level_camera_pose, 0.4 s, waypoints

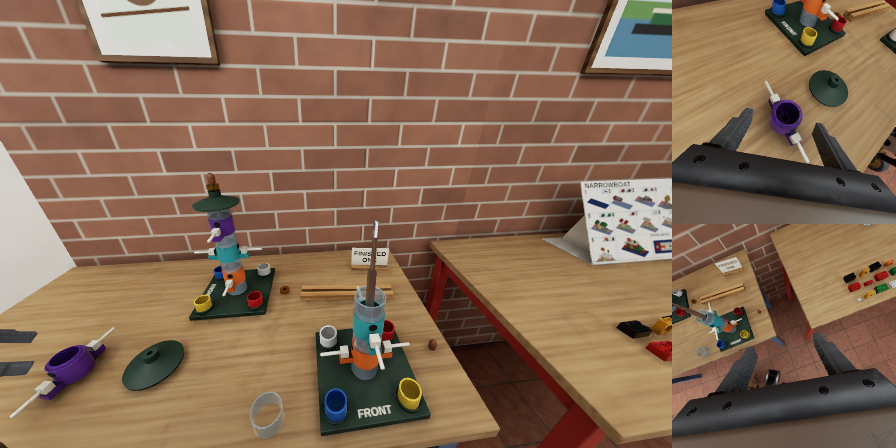R 365 62 79, 3 82 57, 100 0 -5, 79. L -589 398 277, 49 70 52, 75 -2 -67, 84. Base. Camera 498, 0 43 90, 100 0 0
R591515270503582557600500495079 L353600319549570552575498433084 B500500500

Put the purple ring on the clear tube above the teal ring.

L352604317558562553568500426084
